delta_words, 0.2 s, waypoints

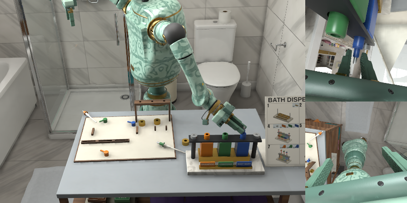R -465 593 1815, 0 100 0, -36 0 93, 110. L 341 859 1149, 75 49 -45, 52 -1 86, 21. Base. Camera 1032, -2 53 85, 100 3 0

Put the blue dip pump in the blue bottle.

R right 0 L right 0 tipaway 0 open 6 B500500500
